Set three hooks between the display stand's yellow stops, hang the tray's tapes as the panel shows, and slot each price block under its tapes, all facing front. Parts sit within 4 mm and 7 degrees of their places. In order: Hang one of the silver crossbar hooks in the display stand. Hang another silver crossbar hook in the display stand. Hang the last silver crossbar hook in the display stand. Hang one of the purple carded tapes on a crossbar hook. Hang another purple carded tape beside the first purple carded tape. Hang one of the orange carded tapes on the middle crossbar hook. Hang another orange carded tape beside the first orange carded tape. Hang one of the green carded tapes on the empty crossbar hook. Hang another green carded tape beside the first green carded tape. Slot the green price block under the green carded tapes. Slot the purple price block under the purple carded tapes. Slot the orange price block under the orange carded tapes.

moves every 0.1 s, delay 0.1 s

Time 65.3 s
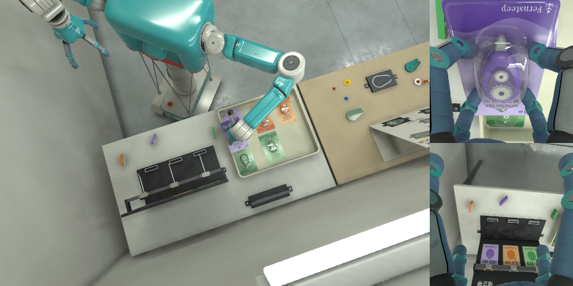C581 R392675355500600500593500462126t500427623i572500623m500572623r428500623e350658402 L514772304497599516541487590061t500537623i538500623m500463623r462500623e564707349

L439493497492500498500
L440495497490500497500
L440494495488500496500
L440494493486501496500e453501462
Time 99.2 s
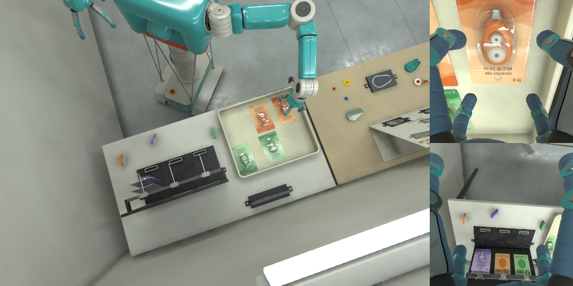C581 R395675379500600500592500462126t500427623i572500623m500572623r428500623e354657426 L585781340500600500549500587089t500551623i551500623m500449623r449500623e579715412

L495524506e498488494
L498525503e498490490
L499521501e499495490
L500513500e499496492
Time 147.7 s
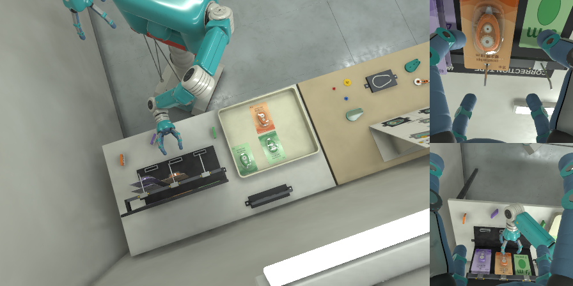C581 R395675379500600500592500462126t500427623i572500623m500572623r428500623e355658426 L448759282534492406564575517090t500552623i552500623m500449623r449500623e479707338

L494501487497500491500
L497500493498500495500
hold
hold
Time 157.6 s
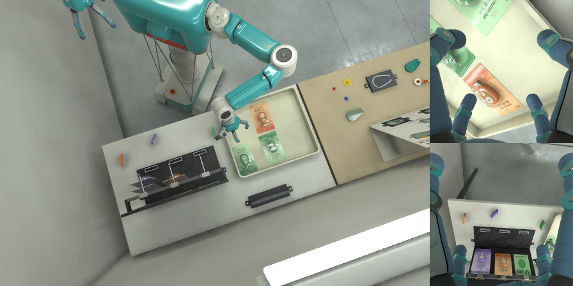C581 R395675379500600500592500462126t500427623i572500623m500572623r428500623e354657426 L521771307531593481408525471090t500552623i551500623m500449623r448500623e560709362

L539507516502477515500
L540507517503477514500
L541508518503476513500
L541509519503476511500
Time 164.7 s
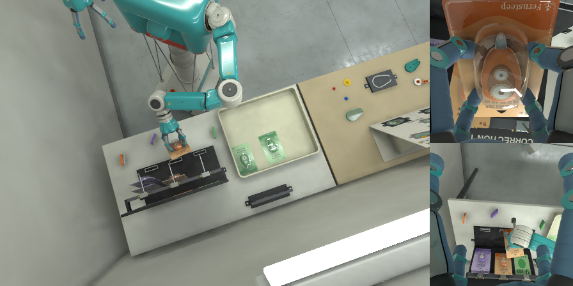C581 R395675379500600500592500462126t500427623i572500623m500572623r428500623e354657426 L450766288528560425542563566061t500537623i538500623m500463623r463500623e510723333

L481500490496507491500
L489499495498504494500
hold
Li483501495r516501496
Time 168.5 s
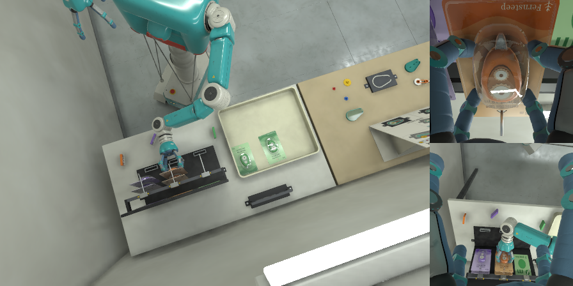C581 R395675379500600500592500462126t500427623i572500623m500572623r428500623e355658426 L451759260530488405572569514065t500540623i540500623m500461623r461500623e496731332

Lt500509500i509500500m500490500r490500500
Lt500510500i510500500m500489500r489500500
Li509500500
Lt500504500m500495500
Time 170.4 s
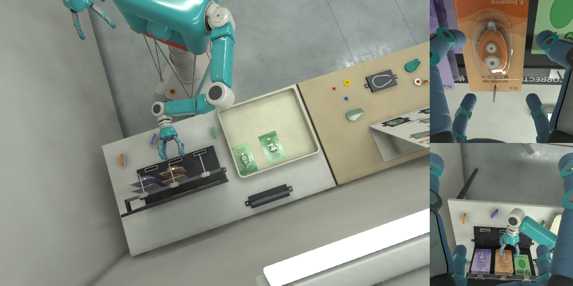C581 R395675379500600500592500462126t500427623i572500623m500572623r428500623e355658426 L451760277527500404570568520089t500551623i551500623m500449623r449500623e500728332

L544504522523506504500e560478508
Re501502500 L552505522524505505500
L556505521525505504500
L558505519524504504500
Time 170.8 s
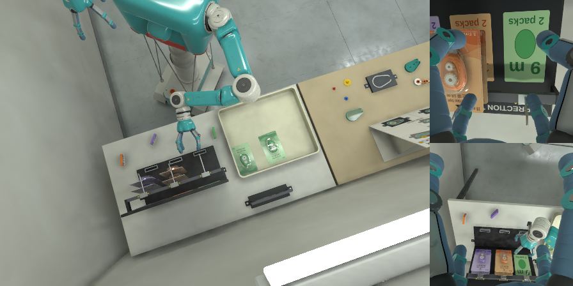C581 R395675379500600500592500462126t500427623i572500623m500572623r428500623e355658426 L471763286518535408568563537089t500551623i552500623m500449623r449500623e525719336

L559507515523502504500
L559507510522500503500
L560507507522498503500
L561507504522497504500
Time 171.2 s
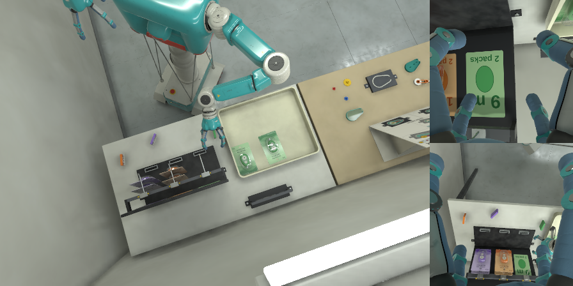C581 R395675379500600500592500462126t500427623i572500623m500572623r428500623e354657426 L497768293513566426566550556089t500551623i552500623m500449623r449500623e553711353

L561507500521495504500
L561507497520494505500
L560508495520493505500
L561509493520493506500
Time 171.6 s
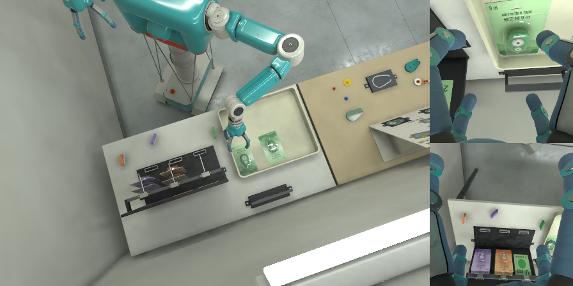C581 R395675379500600500592500462126t500427623i572500623m500572623r428500623e354657426 L524772293512587452557534575089t500551623i552500623m500449623r449500623e565707369

L561509493519493506500
L559509494518493506500
L556509495518494506500
L550508497516496505500
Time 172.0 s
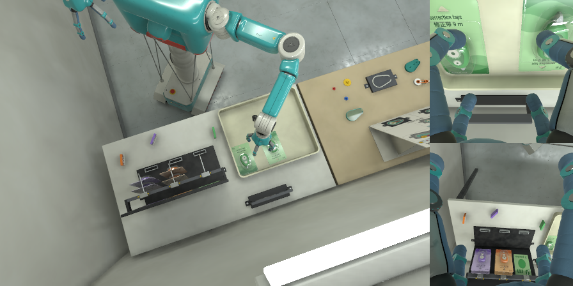C581 R395675379500600500592500462126t500427623i572500623m500572623r428500623e354657426 L550777291507598480546515588089t500551623i552500623m500449623r449500623e566708370

L542507499513497504500e490507483
L533505501509498503500e491505485
L523502501506499502500
L513501501
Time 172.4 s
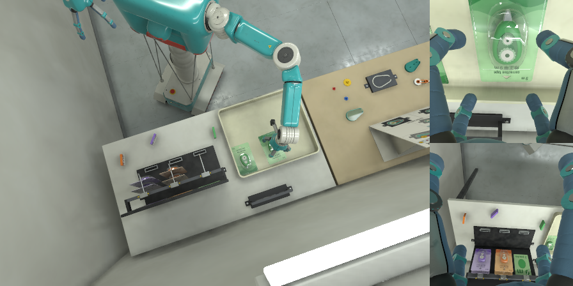C581 R395675379500600500592500462126t500427623i572500623m500572623r428500623e354657426 L566780291500600498542502591089t500551623i552500623m500449623r449500623e562711364

L504499500501500500500
hold
hold
L497510504500499500500
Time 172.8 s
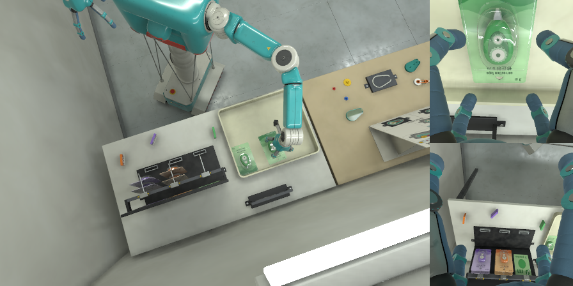C581 R395675379500600500592500462126t500427623i572500623m500572623r428500623e354657426 L568780291500600500542500591089t500551623i552500623m500449623r449500623e561712362

L494521506
L496527505500499500500
L498527502
L499521501
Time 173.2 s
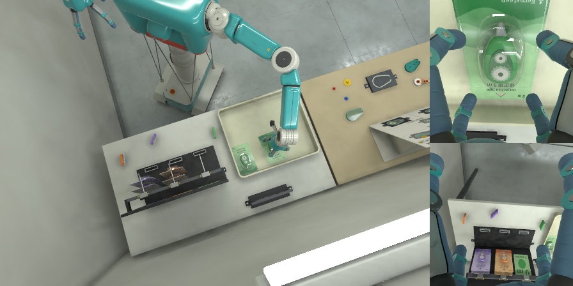C581 R395675379500600500592500462126t500427623i572500623m500572623r428500623e354657426 L566790293500600500541500591089t500551623i552500623m500449623r449500623e562714362

L500513501
L501506501
hold
hold
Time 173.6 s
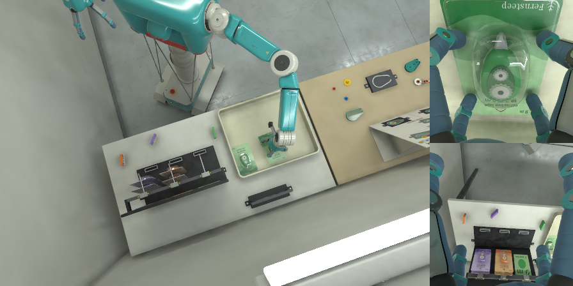C581 R395675379500600500592500462126t500427623i572500623m500572623r428500623e354657426 L566796293500600500540500591089t500551623i552500623m500449623r449500623e561716361

L500498500
Lt500494500i495500500m500504500r505500500
Lt500486500i487500500m500512500r513500500
Lm500512500
Lt500497500i496500500m500504500r503500500
Lt500496499i492500499m500508499r508500499
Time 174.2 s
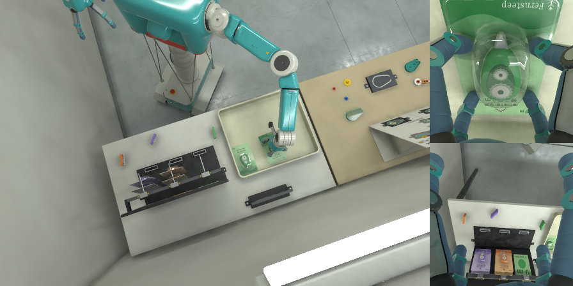C581 R395675379500600500592500462126t500427623i572500623m500572623r428500623e354657426 L566796293500600500540500591069t500540623i542500623m500457623r458500623e561716361

Lt500491498i485500497m500515497r515500497
Lt500484497i477500495m500522495r523500495
Li480500495r519500495
hold
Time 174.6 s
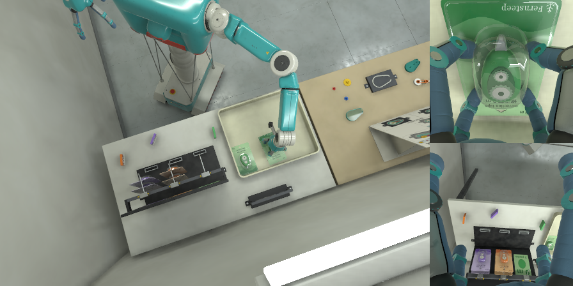C581 R395675379500600500592500462126t500427623i572500623m500572623r428500623e354657426 L566796293500600500540500591061t500537623i538500623m500463623r463500622e561716361

L500497501
L500495500t500488497i482500496m500517496r517500496
L500490500t500489497i483500496m500516496r516500496
L500484501i484500496m500515496r515500496
L501478501m500515497
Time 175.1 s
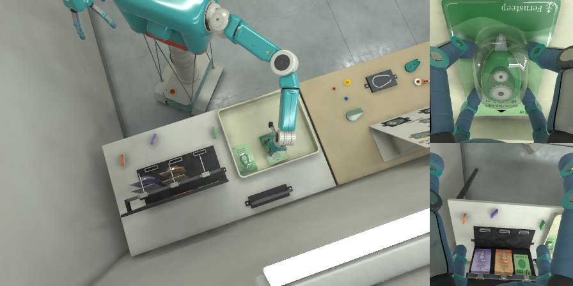C581 R395675379500600500592500462126t500427623i572500623m500572623r428500623e354657426 L566794293500600500541500591061t500537623i538500623m500463623r463500622e562716361

L500474501
L494477503499500500500
L486483504498501500500
L475486507496501500500
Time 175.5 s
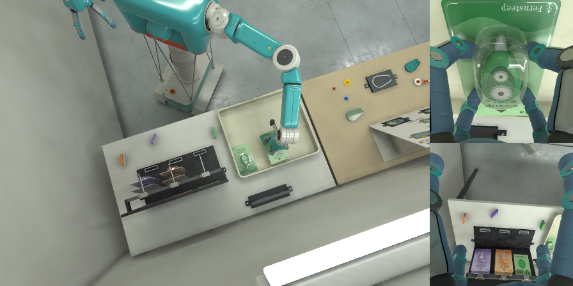C581 R395675379500600500592500462126t500427623i572500623m500572623r428500623e354657426 L565784293500600500541500591061t500537623i538500623m500462623r463500622e563712364

L466486510494502499500
L457485512492502499500
L450483514490501499500
L446483516489501498500
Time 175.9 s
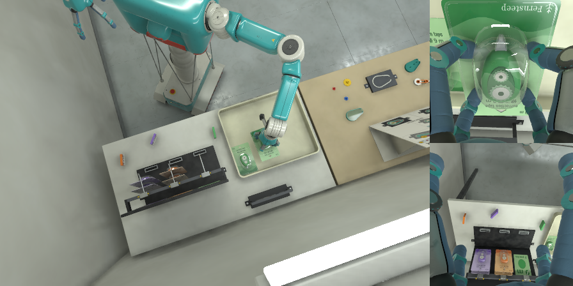C581 R395675379500600500592500462126t500427623i572500623m500572623r428500623e354657426 L551779296501600491543508590061t500537623i538500623m500462623r463500622e566708370

L445483517488501497500
L446484516487501497500
L447485515486500496500
L448486512485500495500
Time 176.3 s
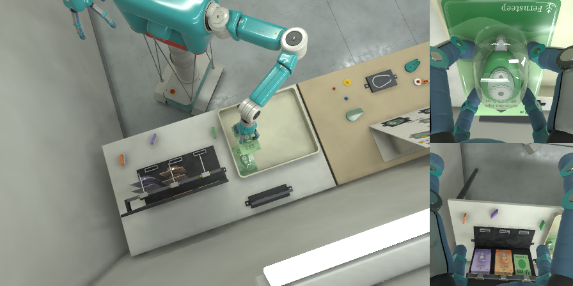C581 R395675379500600500592500462126t500427623i572500623m500572623r428500623e354657426 L527772303506596472545523586061t500537623i538500623m500462623r463500622e568705374

L448487509484500495500e483498476
L447489505482499494500
L445491500480499492500
L446496492480499491500
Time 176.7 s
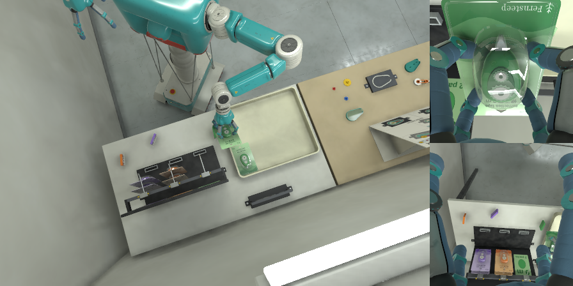C581 R395675379500600500592500462126t500427623i572500623m500572623r428500623e354657426 L504766306515584448548540578061t500537623i538500623m500462623r463500622e561705364

L447498486480499492500
L454500484483499494500
L463501485486499495500
L473502487490500496500e464508482
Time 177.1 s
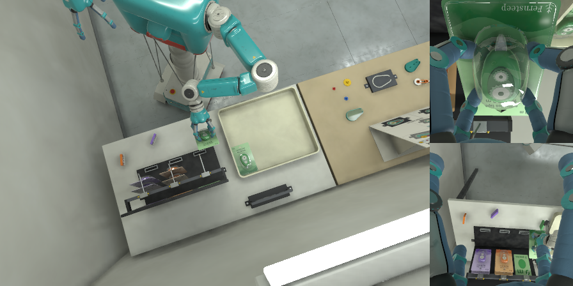C581 R395675379500600500592500462126t500427623i572500623m500572623r428500623e354657426 L482765299525564427553554565061t500537623i538500623m500462623r463500622e539710343

L481501490493500497500e475504489
L490500494
hold
hold
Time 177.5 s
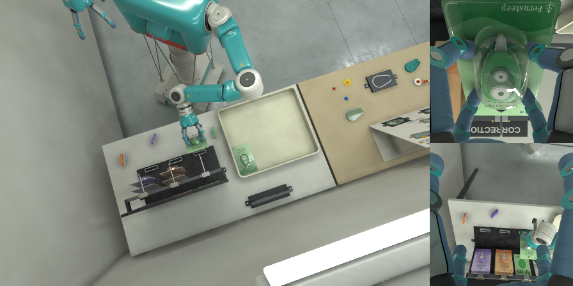C581 R395675379500600500592500462126t500427623i572500623m500572623r428500623e354657426 L473765294528554420555559559061t500537623i538500623m500462623r463500622e527713338

hold
L502487498498501499500
L504476496497501499500
L504472495497500499500
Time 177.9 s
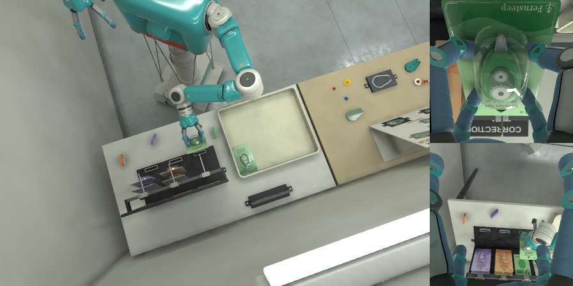C581 R395675379500600500592500462126t500427623i572500623m500572623r428500623e355657426 L473764294527553420556559558061t500537623i538500623m500462623r463500622e527712338

L503473494497500499500
L503477495497500499500
L503485497497500499500i483501496m501516496r516501496
L503494495497500499500
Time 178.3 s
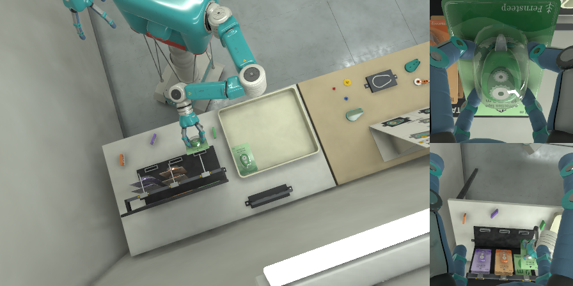C581 R395675379500600500592500462126t500427623i572500623m500572623r428500623e355657426 L474753291528549417557561555061t500537623i538500623m500462623r463500622e530708340

L503501493496500499500
L502504493496500499500
L502504495497500499500
L503504494496500498500e498500499
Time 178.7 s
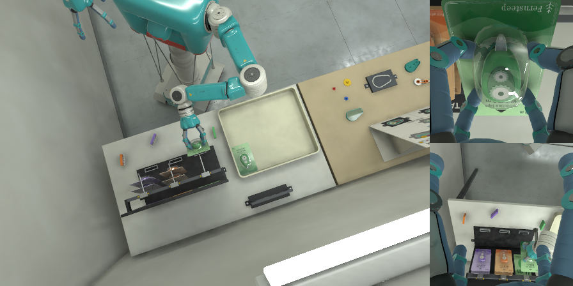C581 R395675379500600500592500462126t500427623i572500623m500572623r428500623e354657426 L476752288529544415558563552061t500537623i538500623m500462623r463500622e530709340

L503505492494501498500e496504498
L504507489490501497500e496508497
L506510485487500495500e495514495
L507508481485500495500e494514495
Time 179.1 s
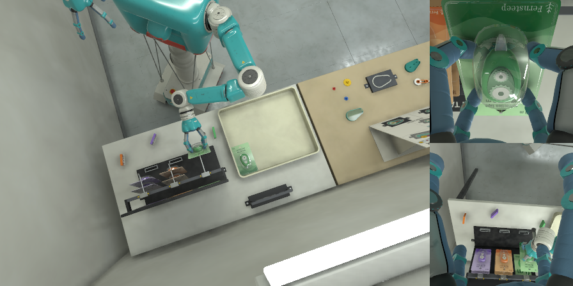C581 R395675379500600500592500462126t500427623i572500623m500572623r428500623e355658426 L477755284529534411561565545061t500537623i538500623m500462623r463500622e529710339

L508506478484500495500
L509505474483500494500
L510504471482500494500
L510503471481501494500
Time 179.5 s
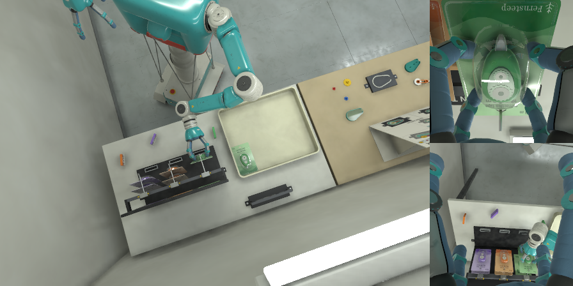C581 R395675379500600500592500462126t500427623i572500623m500572623r428500623e355658426 L480758274531509405567569529061t500537623i538500623m500462623r463500622e526717337

L509503474482501494500
L506502484489500496500
L503500495496500499500i483501496m501516496r516501496
L501500500i484501496m501516496r516501496
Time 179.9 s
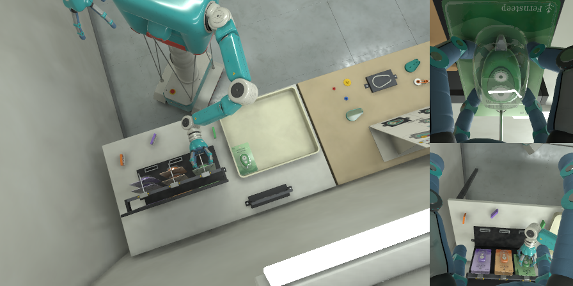C581 R395675379500600500592500462126t500427623i572500623m500572623r428500623e355658426 L484759263530484406572568511061t500537623i538500623m500462623r463500622e522724335

L501500501500500500500i484501496m501516496r516501496
Li484501496m501516496r516501496
Li484501496m501516496r516501496
Lt500492498i488501497m501512497r512501497
